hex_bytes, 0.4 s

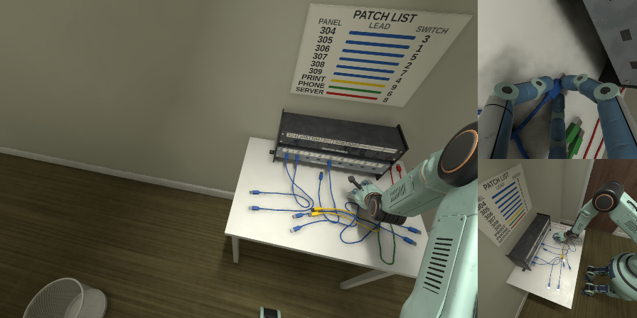R 495 740 423, 26 70 67, 93 -36 1, 15, tips 0 -14 146, 13 7 147, -14 9 147. Base. Camera 758, 0 78 62, 100 0 0

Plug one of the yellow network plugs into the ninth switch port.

8047FE7EE800800800FFF80084E7BC7797AA79E8827A979D800800800
